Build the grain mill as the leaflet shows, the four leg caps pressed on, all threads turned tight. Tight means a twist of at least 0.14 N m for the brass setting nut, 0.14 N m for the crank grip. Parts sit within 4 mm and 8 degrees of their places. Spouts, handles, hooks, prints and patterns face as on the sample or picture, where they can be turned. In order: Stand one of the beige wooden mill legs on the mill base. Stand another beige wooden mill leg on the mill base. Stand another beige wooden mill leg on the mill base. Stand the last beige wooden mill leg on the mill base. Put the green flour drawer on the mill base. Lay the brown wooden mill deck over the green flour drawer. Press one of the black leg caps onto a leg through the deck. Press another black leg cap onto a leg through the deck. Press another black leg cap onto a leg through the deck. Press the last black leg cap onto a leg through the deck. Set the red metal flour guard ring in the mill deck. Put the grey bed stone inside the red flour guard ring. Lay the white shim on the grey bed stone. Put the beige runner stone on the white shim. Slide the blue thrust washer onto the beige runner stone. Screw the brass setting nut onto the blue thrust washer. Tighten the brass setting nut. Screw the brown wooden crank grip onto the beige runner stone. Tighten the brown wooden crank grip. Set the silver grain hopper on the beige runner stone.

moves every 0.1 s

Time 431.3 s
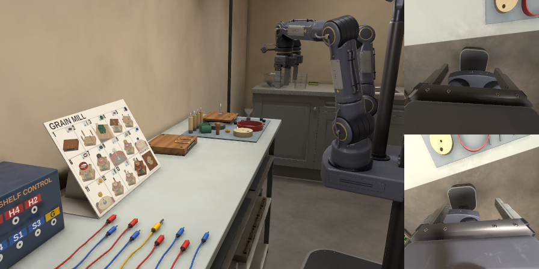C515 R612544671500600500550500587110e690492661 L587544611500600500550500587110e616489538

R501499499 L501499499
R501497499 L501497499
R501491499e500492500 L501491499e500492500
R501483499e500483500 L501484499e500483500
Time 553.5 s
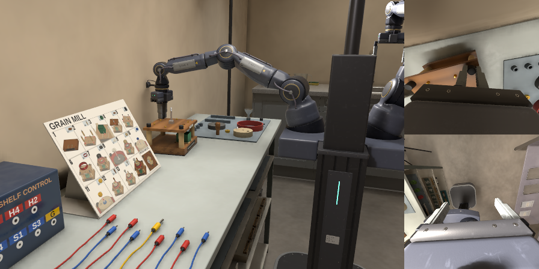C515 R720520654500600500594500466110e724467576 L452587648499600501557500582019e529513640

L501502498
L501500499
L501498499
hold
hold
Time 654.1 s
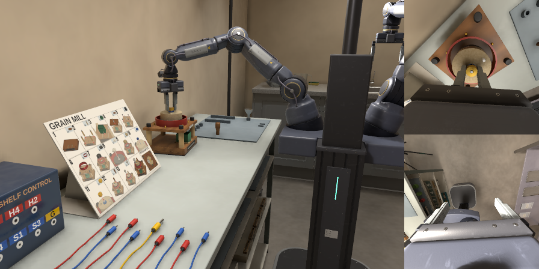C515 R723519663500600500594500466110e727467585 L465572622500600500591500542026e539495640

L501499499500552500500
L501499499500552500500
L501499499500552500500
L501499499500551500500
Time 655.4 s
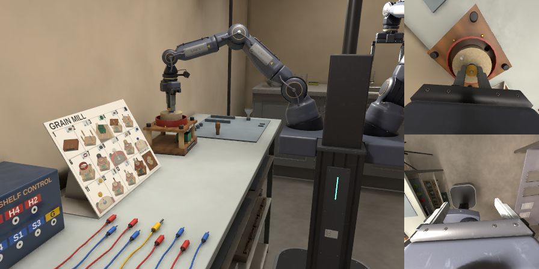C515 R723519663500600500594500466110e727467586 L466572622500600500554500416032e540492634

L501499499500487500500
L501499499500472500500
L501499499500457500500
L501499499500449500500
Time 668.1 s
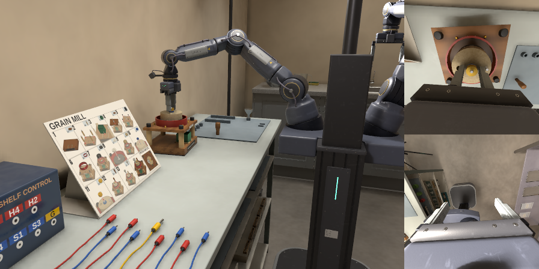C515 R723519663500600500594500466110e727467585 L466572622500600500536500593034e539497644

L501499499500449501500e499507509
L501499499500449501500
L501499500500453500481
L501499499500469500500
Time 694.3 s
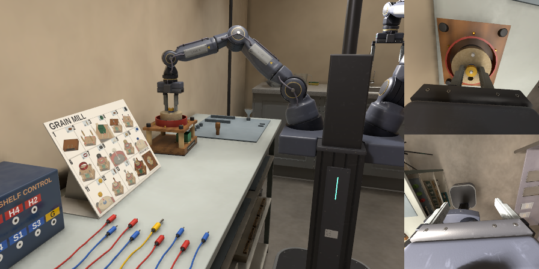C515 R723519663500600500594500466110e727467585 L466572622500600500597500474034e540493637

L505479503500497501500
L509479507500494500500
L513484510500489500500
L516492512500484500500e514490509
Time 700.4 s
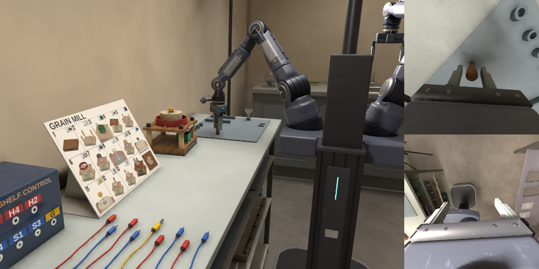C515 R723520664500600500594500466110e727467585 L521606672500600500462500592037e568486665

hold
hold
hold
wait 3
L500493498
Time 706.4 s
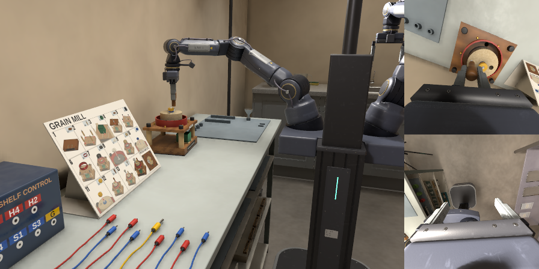C515 R723520663500600500594500466110e727467585 L468561631500600500500500400024e541505658

L501505499
L501504499
L501503499
L501503499
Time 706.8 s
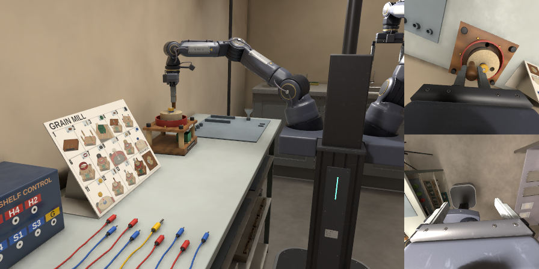C515 R723520663500600500594500466110e727467585 L468564631500600500500500400024e541505658

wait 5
L501499499
hold
hold
L501501499
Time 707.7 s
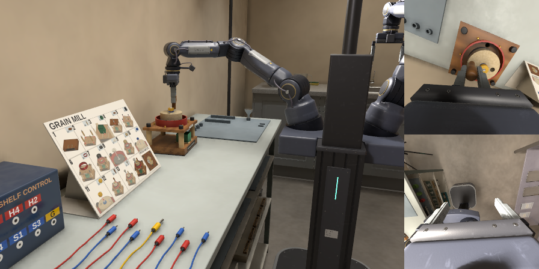C515 R723520663500600500594500466110e727467585 L468564631500600500500500400024e541505658

L501503499500501500500
L501503499500505500500
L501500499500513500500
L501500499500530500500
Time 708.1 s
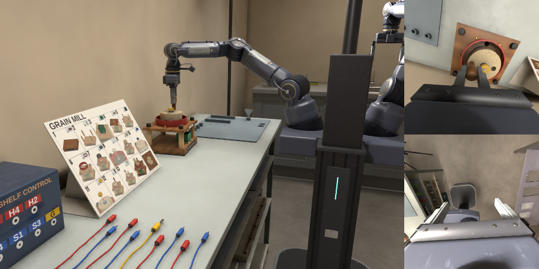C515 R723520663500600500594500466110e727467585 L468565631500600500485500401024e541505658

L501501499500546500500
L501501498501553500500e502494496
L501500498501555500500
L500501499500555500500
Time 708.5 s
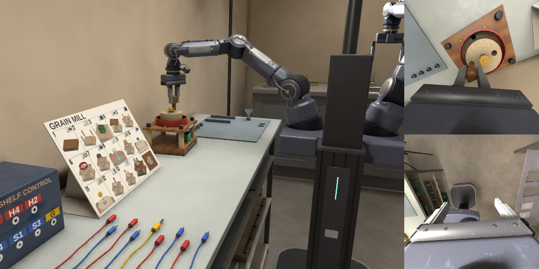C515 R723520663500600500594500466110e727467586 L468565631500600500426500432024e542502656

L500501499500555500500
L501501499501555500500
L500500498501556500500
L500501499500555500500e501495494
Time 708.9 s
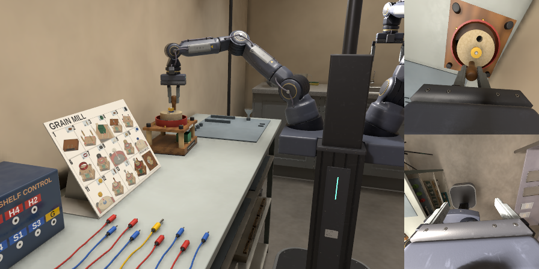C515 R723520663500600500594500466110e727467586 L468565631500600500402500517024e543498653

L500501499500554500500
L500501499500555500500
L500501498501555500500
L500501499501556500500
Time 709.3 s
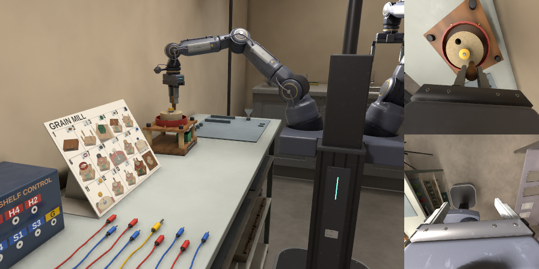C515 R723520663500600500594500466110e727467586 L468565631500600500437501577024e543496649

L500501499501555500500
L500501499501554501500e501495495
L500501499501554501500
L500501500500555500500
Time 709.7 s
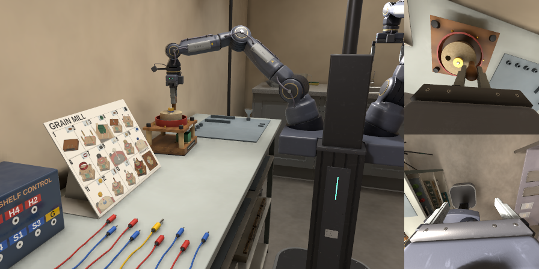C515 R723520663500600500594500466110e727467586 L468565631500600499523501597024e544493647

L500501500500556500500
L500501499501554500500
L501501499501555500500
L501501499501556500500
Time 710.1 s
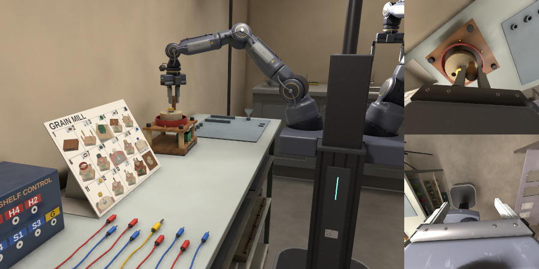C515 R723520663500600500594500466110e727467586 L468565631500600500587501550024e544491643

L501501499500554500500
L501501499500554499500
L501501499500554499500
L501501499500555500500
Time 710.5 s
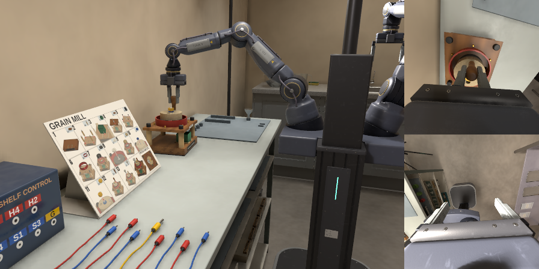C515 R723519663500600500594500466110e727467586 L468565631500600499596500472024e544489639

L501501499501555500500
L501500499501555500500
L500500499500550500500e499500497
L500501499500533500500
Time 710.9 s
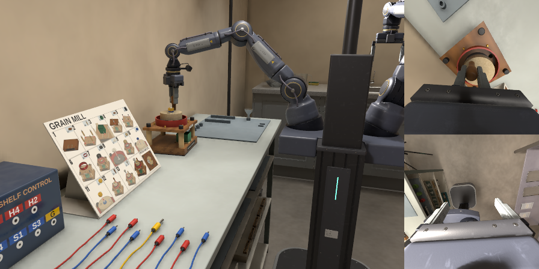C515 R723520663500600500594500466110e727467586 L468565631500600500550500413024e544488637

L501500499500511500500
hold
L500500499500500500500
hold
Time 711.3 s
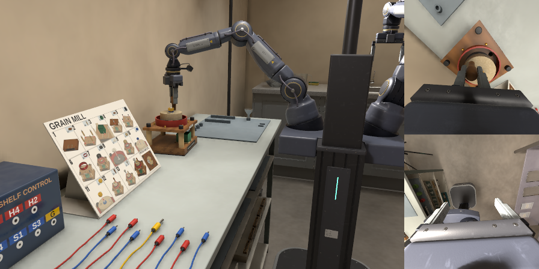C515 R723519663500600500594500466110e727467586 L468565631500600500546500411024e544488637

hold
L501500499500500500510
L501500499500500500509
L501500499500495500500
L501500499501487500500
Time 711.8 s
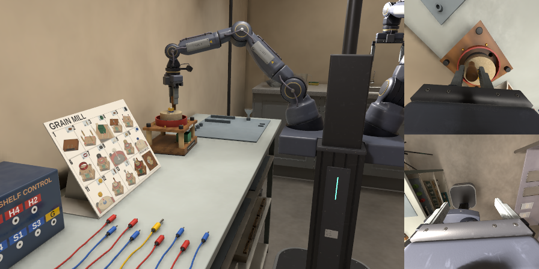C515 R723519663500600500594500466110e727467586 L468566631500600499549499413033e544488637

L500499499501470501500
L501499499500454501500
L501499499500445500500
L501499499500443500500
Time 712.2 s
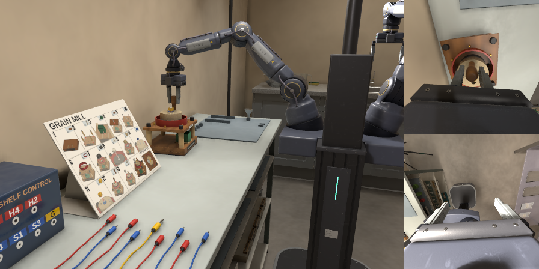C515 R723519663500600500594500466110e727467585 L468566631500600500593500464033e544489639

L500499499500443500500
L501499499500444500500
L501499499500444500500
L501499499500445500500
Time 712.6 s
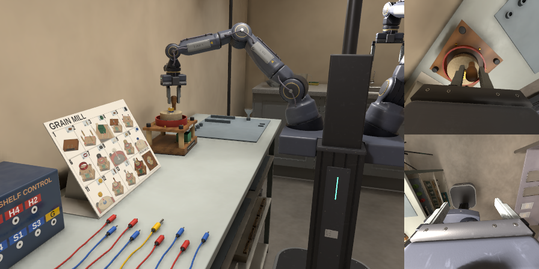C515 R723519663500600500594500466110e727467585 L468566631500600500589500545033e544490642

L501499499500444500500
L501499499500443500500
L501499499501444500500e499507511
L501500499501444500500
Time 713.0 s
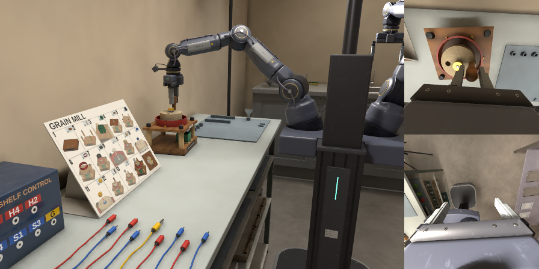C515 R723519663500600500594500466110e727467585 L468566631500600500536500593033e544492645

L501500499500444500500
L501499499500443500500
L501499499500445500500
L501499499500444500500
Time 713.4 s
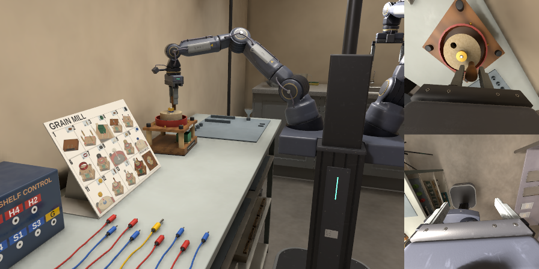C515 R723519663500600500594500466110e727467585 L468566631500600500446500584033e543495649

L501499499500444500500
L501499499500445500500
L500499499500445500500e498509509
L501499499500444500500
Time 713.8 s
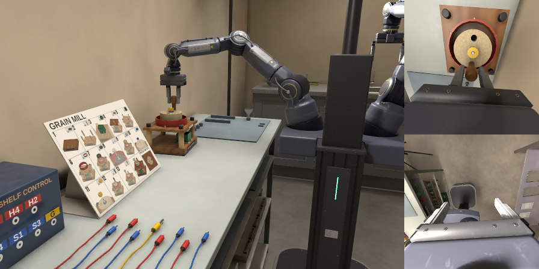C515 R723519663500600500594500466110e727467585 L468566631500600500404500528033e543498652

L501500499500444501500
L501499499500449501481
L501499499500467500500
hold
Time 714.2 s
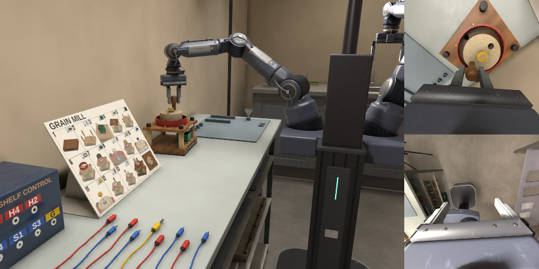C515 R723520663500600500594500466110e727467585 L468566631500600500409500458031e542500655

L500499498500503500500
L501499499501513500500
L501499499501531500500e501497498
L501499499500547501500
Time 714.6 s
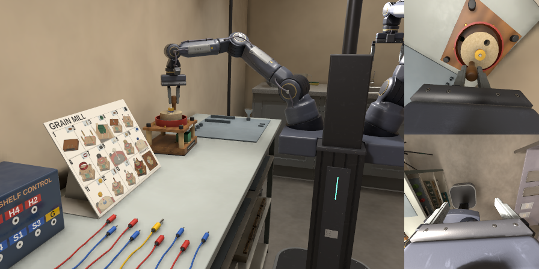C515 R723519663500600500594500466110e727467586 L468566631500600500401500489024e542500654

L500499499500555501500
L500499499500557500500
L500499499500556500500
L501499499501555500500
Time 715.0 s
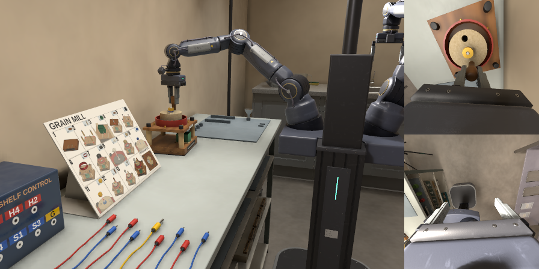C515 R723520663500600500594500466110e727467586 L468566631500600499425501566024e543496651

L501499499501556500500e501495493
L501499499500555500500
L501499499500556500500
L501499499501556500500
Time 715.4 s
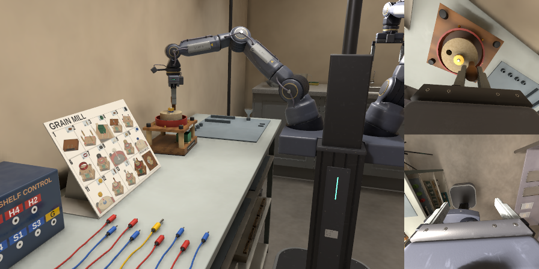C515 R723519663500600500594500466110e727467586 L468566631500600500498500600024e543494648

L500499499501556500500
L501499499500556500500
L501499500500555500500
L501499500500556500500
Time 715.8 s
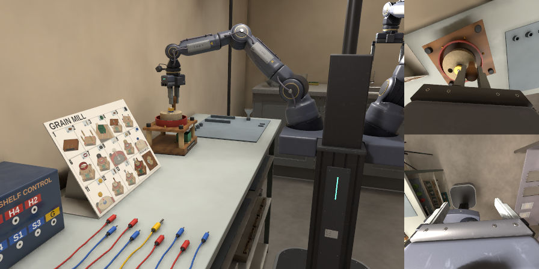C515 R723519663500600500594500466110e727467586 L468566631500600499572500570024e544491644

L501499500501555500500
L501499499501557500500e500497494
L501499499500556500500
L501499500500556500500
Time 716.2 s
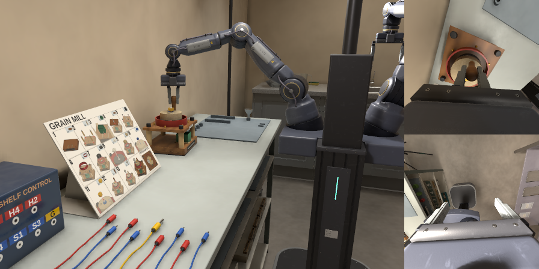C515 R723519663500600500594500466110e727467586 L468566631500600500600500493024e544490641

L501499500500556500500
L501499499500556500500
L501498499500556500500
L501498499501552500500
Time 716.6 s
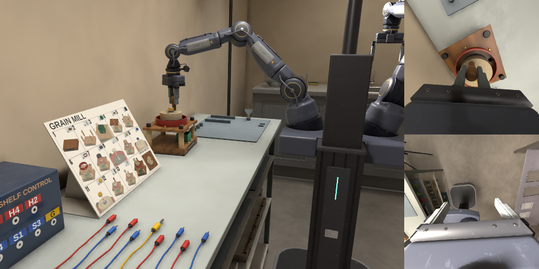C515 R723519663500600500594500466110e727467586 L468566631500600500563500423024e544488637

L501498499501533500500
L501499499500513500500
hold
hold
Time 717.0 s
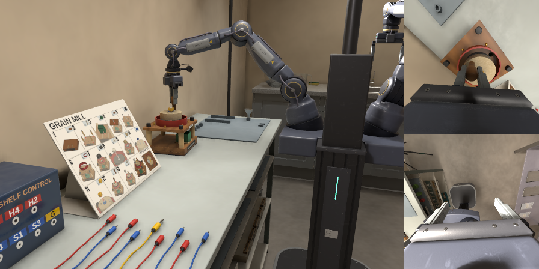C515 R723519663500600500594500466110e727467586 L468566631500600500546500411024e544488636

L501499499500501500510
L501499499500500500509
L501499499500495500500
L501499499500487500500
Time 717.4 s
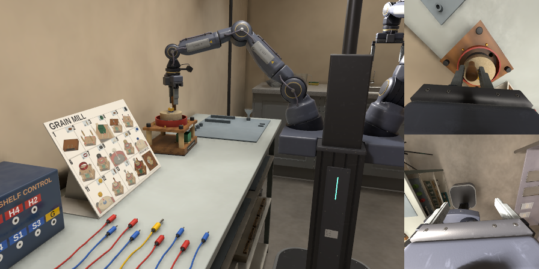C515 R723519663500600500594500466110e727467586 L468566631500600500550500414033e544488636

L501499499500469500500
L500499499500453500500
L500499499500445500500
L501499499500444500500
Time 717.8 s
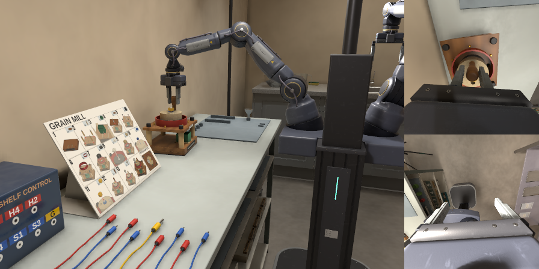C515 R723519663500600500594500466110e727467585 L468566631500600500594500465033e544489638

L501499499500443500500
L501499499500444500500e500505511
L501499499500444500500
L501499499500445500500
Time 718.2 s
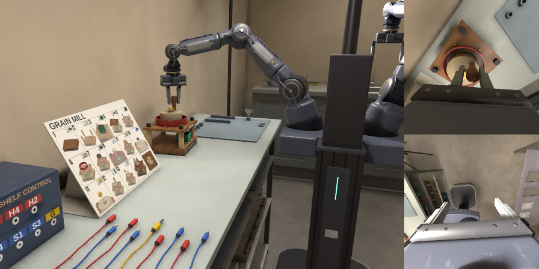C515 R723520663500600500594500466110e727467585 L468566631500600500589500545033e544491642

L501499499500445500500
L501499499500444500500
L501499499500445500500
L501499500500443500500
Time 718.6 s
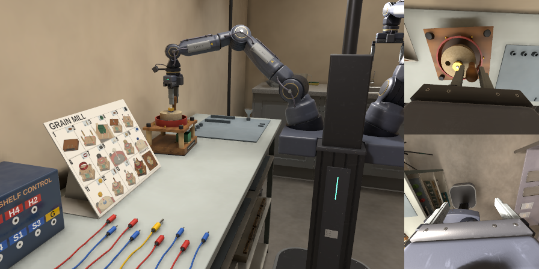C515 R723519663500600500594500466110e727467585 L468566631500600500527500596033e544492645

L501499499500443500500
L501499499500444500500e499507510
L501499499500444500500
L501499499500445500500
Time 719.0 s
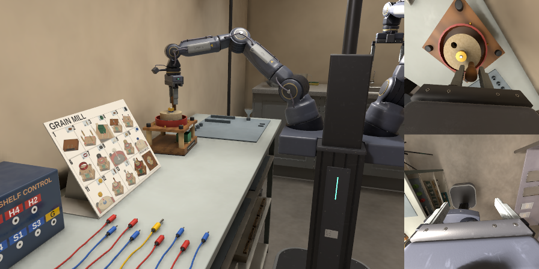C515 R723519663500600500594500466110e727467585 L468566631500600500456500590033e543495649

L501499499500443500500
L501500499500445500500
L501499499500446501500e499508509
L501499499500444501500
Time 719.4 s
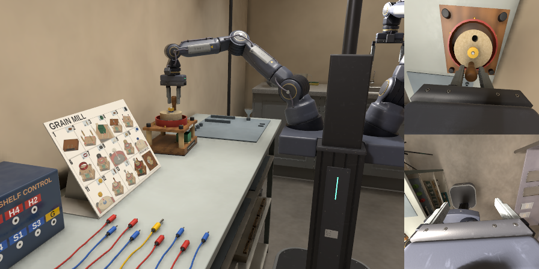C515 R723520663500600500594500466110e727467585 L468566631500600500402500518033e543498652

L501499499500444500500
L500499498501447500481
L501499499500467500500
L501499499
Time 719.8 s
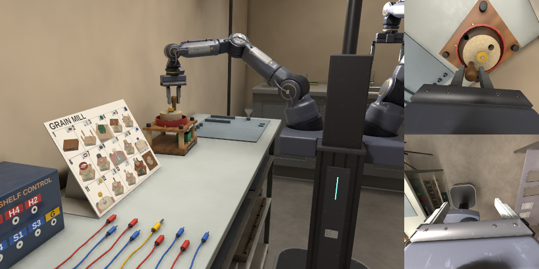C515 R723519663500600500594500466110e727467586 L468566631500600500408500460033e542501655

L501499499500503500500
L501499499501513500500
L501499499500531500500e501497498
L501499499500547500500
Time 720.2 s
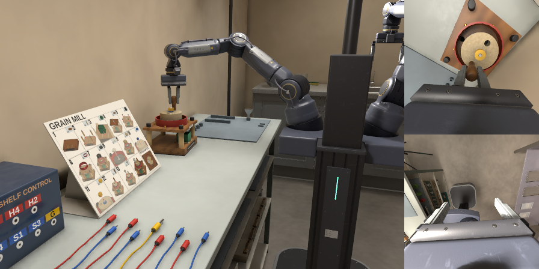C515 R723519663500600500594500466110e727467586 L468566631500600499400500490024e542500654

L500499499501554500500
L500499498501555500500
L500499498500556500500
L501499499500555500500e501494495
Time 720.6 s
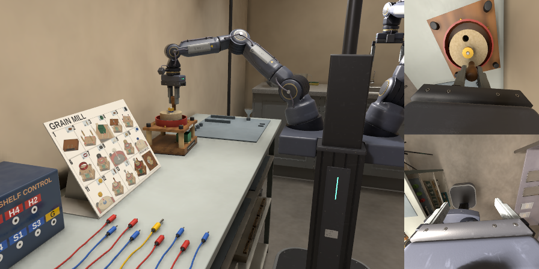C515 R723520663500600500594500466110e727467586 L468566631500600500425500566024e543497651

L501499499500556500500
L500499499500556500500
L500499499500556500500
L500499499500556500500
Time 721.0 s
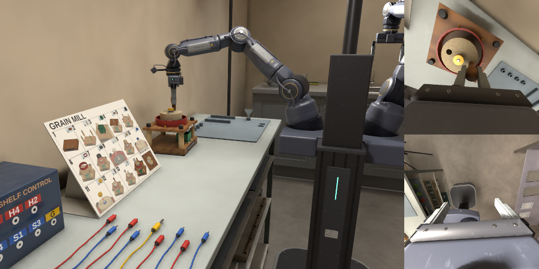C515 R723520663500600500594500466110e727467586 L468566631500600500498500600024e543494647

L501499499500556501500
L501499499501556501500
L501499499500555500500
L500499499500556500500e499499495
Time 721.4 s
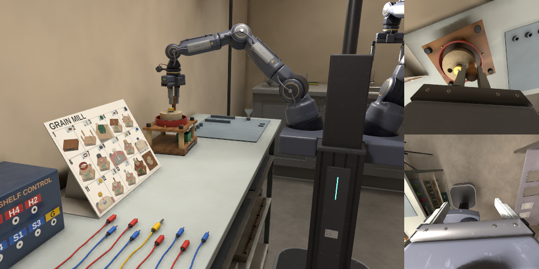C515 R723519663500600500594500466110e727467586 L468566631500600500572500569024e544491643

L500499499500556500500
L501499499500556500500
L501499499500555500500
L501499499500555500500
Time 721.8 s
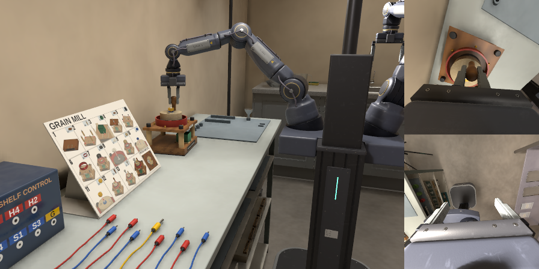C515 R723519663500600500594500466110e727467586 L468566631500600500600500493024e544490641

L501499499500555500500
L501499499501556500500
L501499499501556500500
L501499499500552500500
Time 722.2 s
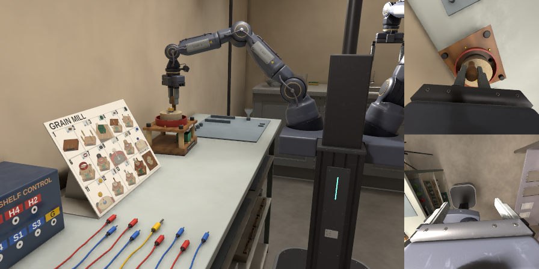C515 R723519663500600500594500466110e727467586 L468566631500600500563500423024e544489637

L501499499500534501500
hold
L500499499500502500500
hold
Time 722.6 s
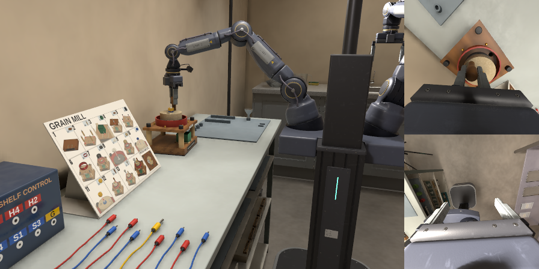C515 R723519663500600500594500466110e727467586 L468566631500600500546499411024e544488636

hold
L501499499500500501510
L501499499500500501509
L501499499500495500500
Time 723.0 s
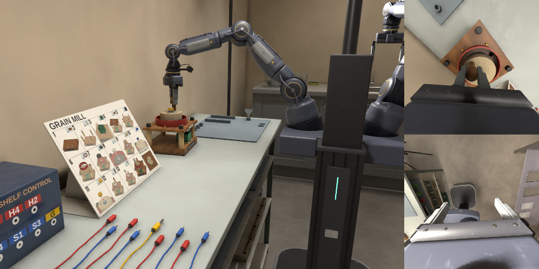C515 R723519663500600500594500466110e727467586 L468566631500600500547500412024e544488636

L501499499500487500500
L501499499500470500500
L501499499500454500500
L501499499500446500500
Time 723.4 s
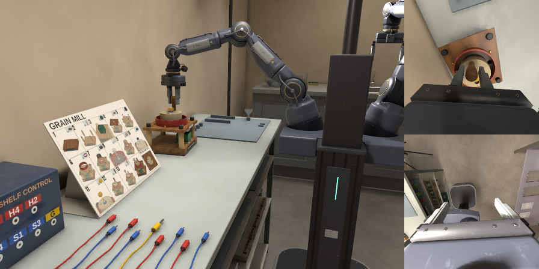C515 R723519663500600500594500466110e727467586 L468566631500600500584500446033e544489637

L500499500500445500500
L501499499500444500500e500504511
L501499499500443500500
L501499499500444500500
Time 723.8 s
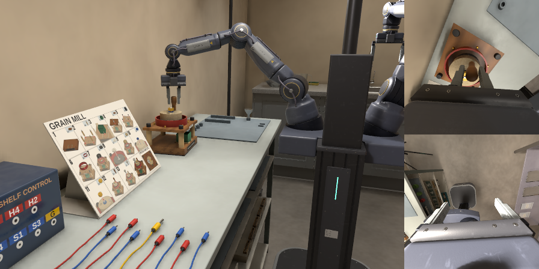C515 R723519663500600500594500466110e727467585 L468566631500600500596500527033e544490641

L501499499500444500500
L501499499500445501500
L501499499500445500500
L501499499500443500500
